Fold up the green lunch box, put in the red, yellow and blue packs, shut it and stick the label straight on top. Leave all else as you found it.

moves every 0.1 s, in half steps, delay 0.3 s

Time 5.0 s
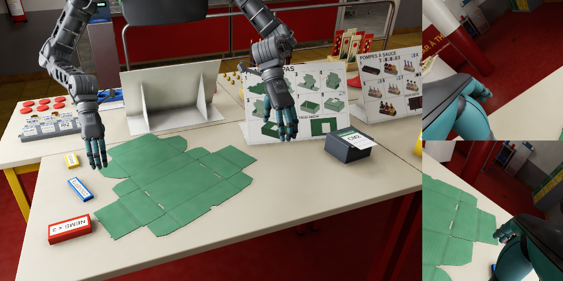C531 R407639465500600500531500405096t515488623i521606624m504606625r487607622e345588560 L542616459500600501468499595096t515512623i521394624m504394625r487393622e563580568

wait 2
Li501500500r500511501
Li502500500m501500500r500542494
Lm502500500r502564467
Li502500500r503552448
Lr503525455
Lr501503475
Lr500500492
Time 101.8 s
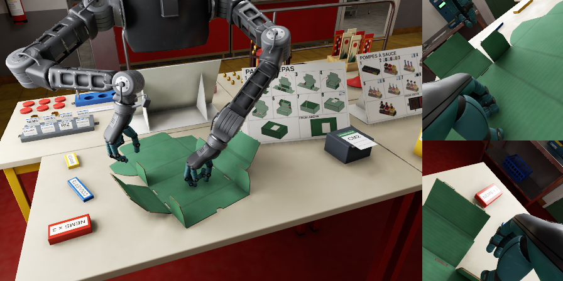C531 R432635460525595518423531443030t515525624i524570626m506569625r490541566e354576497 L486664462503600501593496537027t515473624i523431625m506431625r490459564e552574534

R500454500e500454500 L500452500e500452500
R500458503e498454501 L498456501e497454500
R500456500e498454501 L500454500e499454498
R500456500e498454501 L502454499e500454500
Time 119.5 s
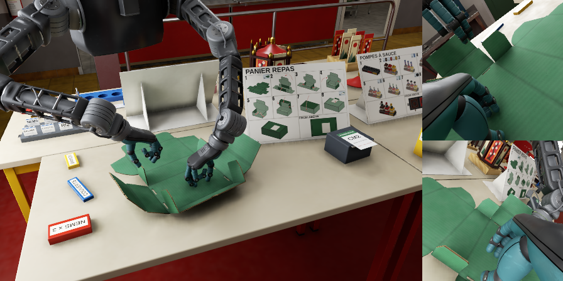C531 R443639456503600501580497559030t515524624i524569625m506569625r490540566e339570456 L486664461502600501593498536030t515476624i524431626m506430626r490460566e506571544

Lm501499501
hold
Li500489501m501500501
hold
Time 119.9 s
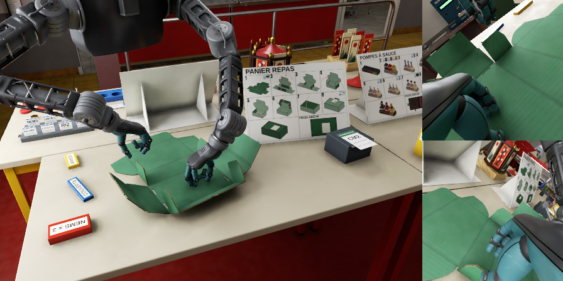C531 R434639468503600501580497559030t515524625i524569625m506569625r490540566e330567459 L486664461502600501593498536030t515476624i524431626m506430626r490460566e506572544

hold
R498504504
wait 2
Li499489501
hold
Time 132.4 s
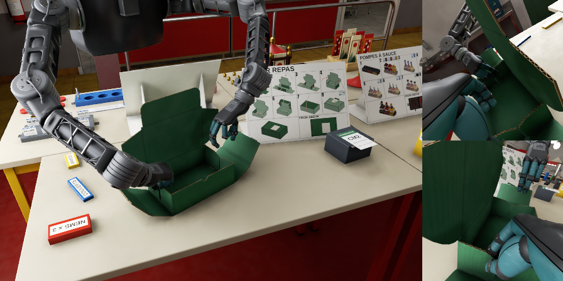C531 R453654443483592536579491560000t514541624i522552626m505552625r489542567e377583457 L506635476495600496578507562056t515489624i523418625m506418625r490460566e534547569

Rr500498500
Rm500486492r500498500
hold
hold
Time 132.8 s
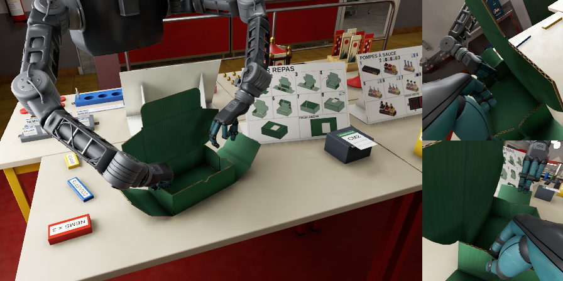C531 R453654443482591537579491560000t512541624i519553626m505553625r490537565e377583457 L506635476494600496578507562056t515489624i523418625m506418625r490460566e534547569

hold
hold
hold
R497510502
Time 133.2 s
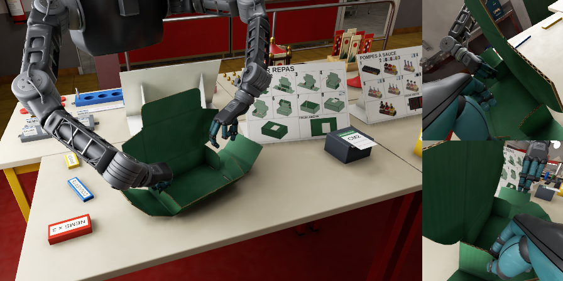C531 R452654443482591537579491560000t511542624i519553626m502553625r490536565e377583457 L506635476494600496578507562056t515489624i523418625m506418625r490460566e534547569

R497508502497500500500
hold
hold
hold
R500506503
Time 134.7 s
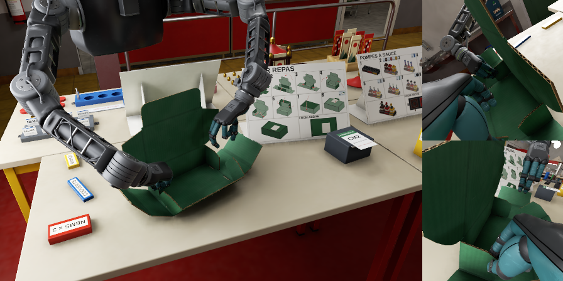C531 R452654443483592536579491560000t510542623i518553626m501553625r490536565e376583457 L506635476495600496578507562056t515489624i523418625m506418625r490460566e534547569

R498500501
hold
R500500500497500500500
hold
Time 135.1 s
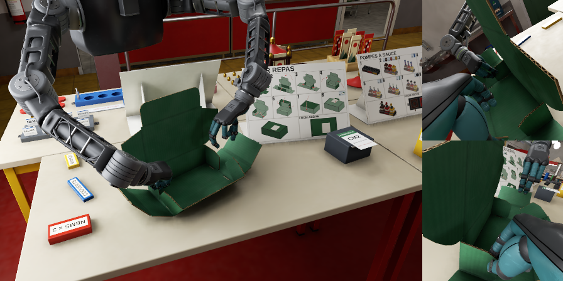C531 R452654443483592536579491560000t510542623i518553626m501553625r490536565e375583456 L506635476495600496578507562056t515489624i523418625m506418625r490460566e534547569

hold
R498502501495498496500e489494496 L519516465502500499500t500494501i500505501m500505500
R500502503490498490500e474494495 L537532434504498495500
R496502501486498488500 L532544436t500495500i500505500m500505500
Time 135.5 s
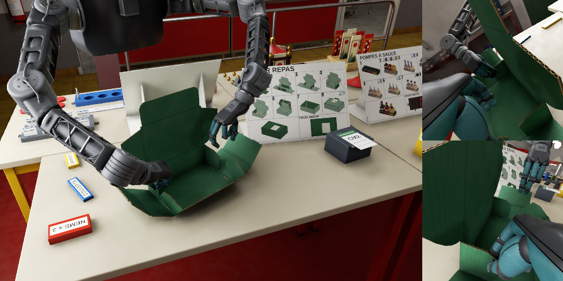C531 R452653443483592535579492561000t510542623i518553626m501553625r490536565e374582456 L506635476494600496578507562056t515489624i523418625m506418625r490460566e534547569

R495502504486498488500 L518546464t500496500i500506500m500505500
R499502506490498493500 L509552488502500499500t500496500i500506500m500505500
L505550496t500496500i500505500m500505500
L500534500t500495500i500506500m500505500
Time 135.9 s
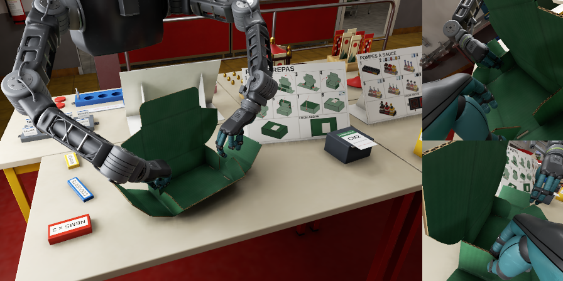C531 R452653443487595529578491562000t510542623i518554626m501554625r490536565e370582455 L511640466496600497578504562046t515484625i523423626m506422625r490460566e528554560

L500514500t500495500i500506500m500505500
Lt500495500i500506500m500505500
Lt500495500i500506500m500505500
Lt500495500i500506500m500505500
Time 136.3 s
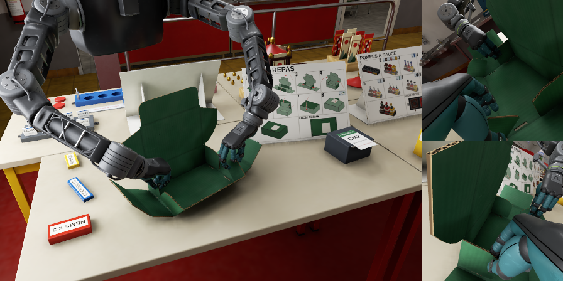C531 R452653443490596525577492563000t510542623i518554626m501554625r490536565e368581455 L512650465497600498578504562035t515479625i523429626m506428625r490460566e524561556

Lt500494500i500506500m500505500
Lt500494500i500506500m500505500
Lt500495500i500506500m500505500
Lt500494500i500506500m500505500
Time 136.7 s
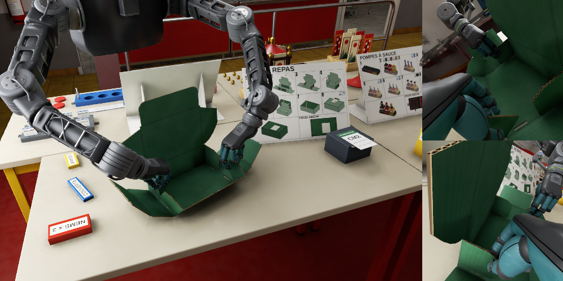C531 R452653443490596525577492563000t510542623i518553626m501554625r490536565e368581455 L512650465497600498578504562022t515473625i523437626m506435625r490460566e524561556

Lt500494500i500507500m500505500
Lt500494500m500505500
Lt500494499i500504499m500506499
Lt500499500m500506500
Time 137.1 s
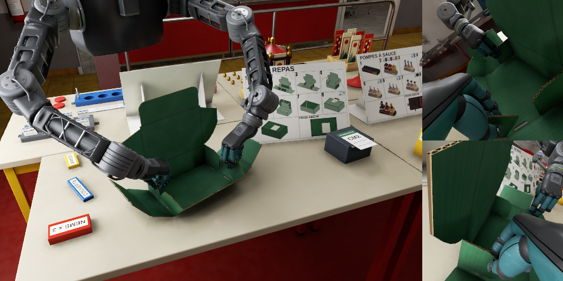C531 R452653443490596525577492563000t510542623i518553626m501554625r490536565e368581455 L512650465497600498578504562009t515467625i524444626m506441626r490460566e524561556

L500502503t500492497i499507498m500503498
L493506510t502478491i497513495m500507495r500500498
L485512519t504466483i495518492m499512491r500500497
L478516524t505465482i494518491m499513492
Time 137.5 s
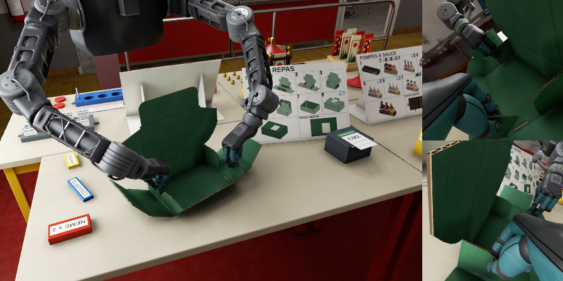C531 R452653443490596525577492563000t510542623i518553626m501554625r490536565e368581455 L512650465497600498578504562000t515463625i524448626m506447626r490460566e524561556

L476520528i494519491r500500497
L479524529r500500497
R498504501 L481530527i495519491m502512494
R496504498 L484530522r500500497
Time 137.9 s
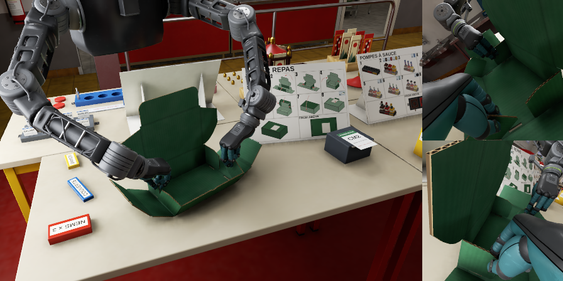C531 R452653443490596525577491563000t510542623i518553626m501554625r490536565e368581455 L510651467497600498578504563000t514461624i523449626m505448623r490460563e526560559

R493504498 L489528518
R492504496 L494524512
R493506498 L496522508r500499498
hold
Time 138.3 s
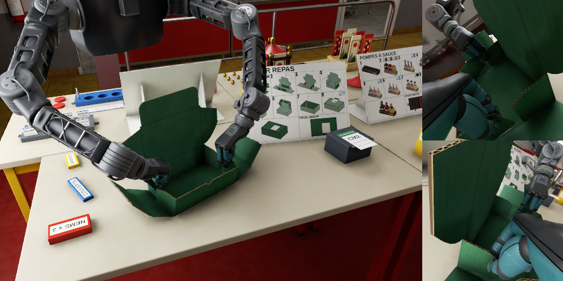C531 R452653443490596525577491563000t510542623i518554626m501554625r490536565e367581455 L506654471497600497578504562000t513461624i524449626m502449623r490460560e528560561

Li493520490m502511495
Lr500499499
hold
R496504501
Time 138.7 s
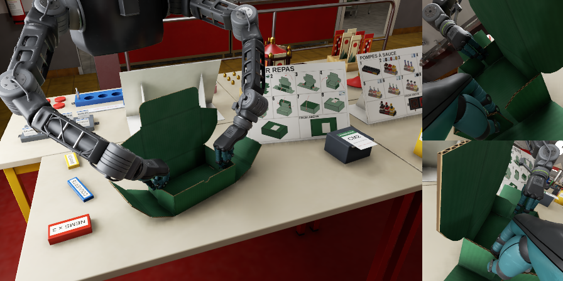C531 R451653442490596525577491563000t510542623i518554626m501554625r490536565e367581455 L505656472497600497578504562000t514461624i524449626m503448623r490459557e528561562

R494504499503502500500 L501514504i493521490r499499499
R495506496509504498500 L499516506
R495506496513504497500
R496506495516504498500 L501516504
R495506496513504500500
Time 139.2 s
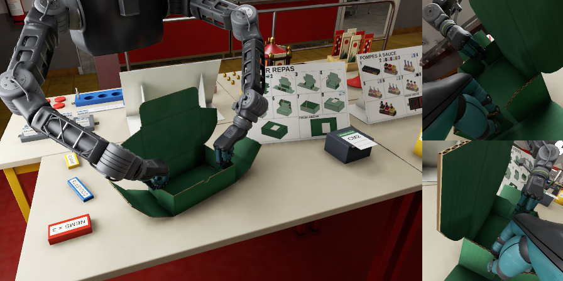C531 R451653442491596526578491562000t510542623i518554626m501554625r490536565e367581455 L505656472497600497578504562000t514461624i525449626m501448623r490458556e528561562

R496506498507502500500
hold
R498504501 Li494522489
hold
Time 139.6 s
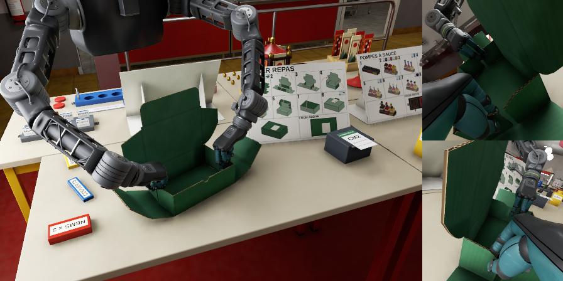C531 R451654442493593535579484559000t511543623i518555626m501554625r490536565e369583456 L505656473497600497578504562000t513461624i523449626m502449623r489457556e528561562

Rr500499505
Rr500500507 L501514504
hold
Rr500499505
Rr500499504 Lt506466482i493523488
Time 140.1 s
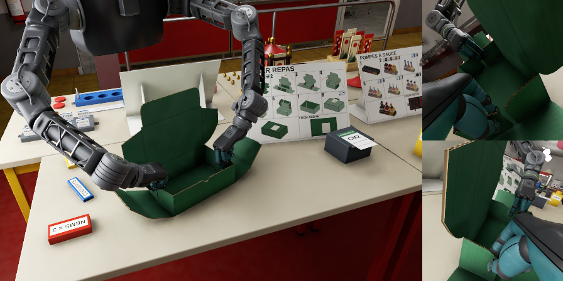C531 R451654442493593536580483558000t511543623i518555626m501554625r490535566e370583456 L505656473497600497578504562000t514461624i524450626m502449623r489457556e528561562

Rr500498504
Rr500499504
hold
hold
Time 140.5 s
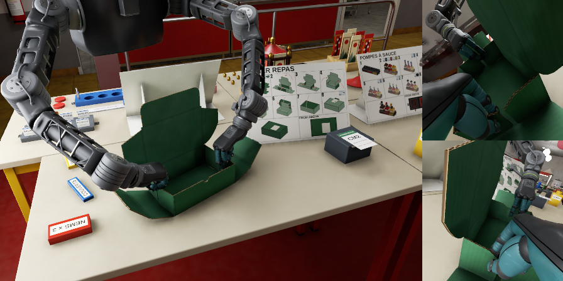C531 R451654442493593536579483558000t511543623i518555626m501554625r490534574e370583456 L505656473497600497578504562000t514461624i524450626m502449623r489457556e528561562

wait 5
Li493524487
L501512504t503480492i496514494m503508497
L501506502t500498500i500501500m500501500
L500502500500500500500t500502500i500498500m499498500
Lt500504500i501496500m498497500
Lt501508500i500488500m498490501r500501502
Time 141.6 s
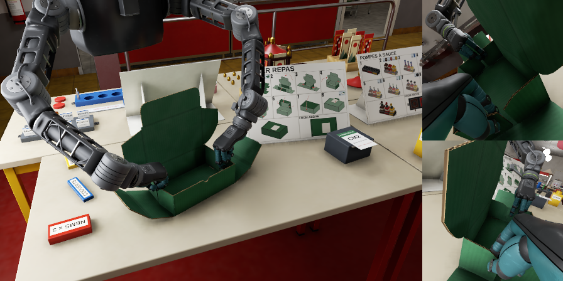C531 R451654442493593536579483558000t511543623i518555626m501554625r490533578e370583456 L505656473497600497578504562000t513461624i522449626m503448623r489457556e528561562

Rr500499504 Lt502522499i500471499m500474501r500501505
Rr501499504 L500480500t502525500i500473500m502472502
Rr501499504 L502440503501500502500t501518500i500480499m503481501r501501505
Ri501486495r501499504 L506406508501498502500i500493500m504493501r501501505
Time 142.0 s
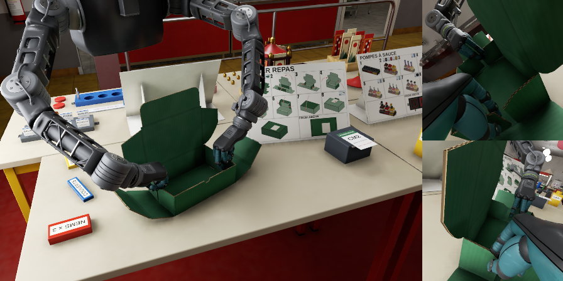C531 R451654442493593536579483558000t511543623i518555626m501554625r490533577e370583456 L505657473497600497578504562011t514467624i523442626m500442624r489458557e528562562

Rr500499504 L506396518498498504500m504499500r501501505
Rr500500505 L503416520496500505500
L502454516498500504500
R498506501
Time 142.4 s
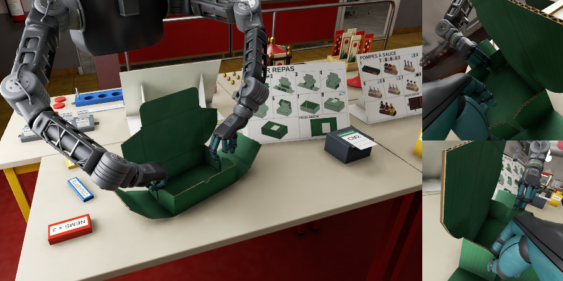C531 R451653442494593536579483558000t511543623i518555626m501554625r492531581e369583456 L506644474497600497577504563056t515489624i523417626m504418625r490459563e531554564

hold
hold
hold
hold
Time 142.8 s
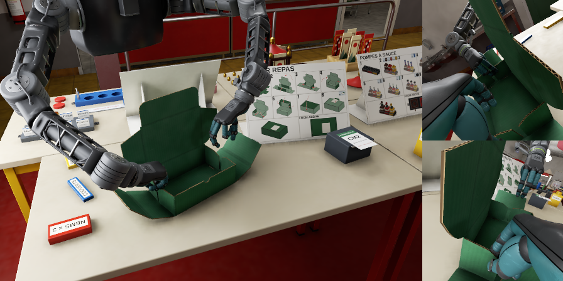C531 R451653442494593536579483558000t511543623i519555626m501554625r492530584e369583456 L506635476495600496577507563056t515489625i523417626m506418625r490459566e534547570

R498508501502500503500 L535496529498506501500
R500508500 L569490561498514504500
R501508502504500505500 L595488581496518505500
L590488582496518505500
Rr499501506 L591488579498518504500
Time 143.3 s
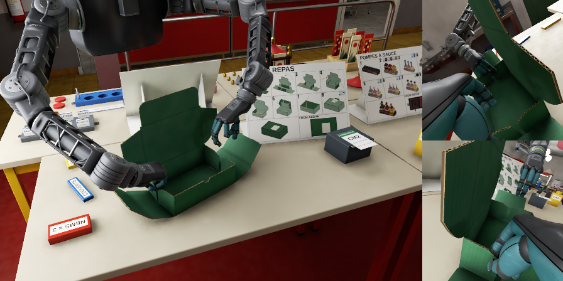C531 R450653441493593536580483558000t511543623i519556627m501554625r492531584e369583456 L510635479494600495579508561056t515489625i523417626m506418625r490459566e535547571

Rm503488494r498502507 L587492577498516504500
Rr498503508 L577518567498512504500
Rr499504508 L561548554500508503500
Rr500504506 L538570534500506503500
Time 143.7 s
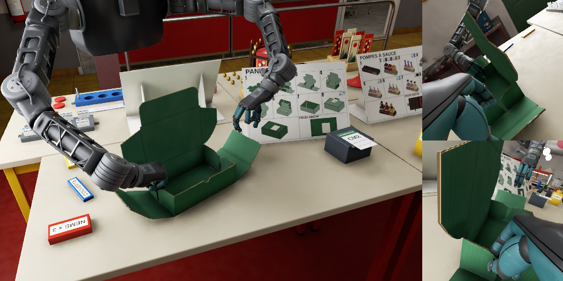C531 R450653442492593537580483558000t511543623i519556627m501554625r491530585e370583456 L528632496490599494586512550056t515489625i523417626m506418625r490459566e541549586

Rm504487493r501503502 L519578515500502503500
L505578504498500504500
L499568498498500504500
L486532488498500504500
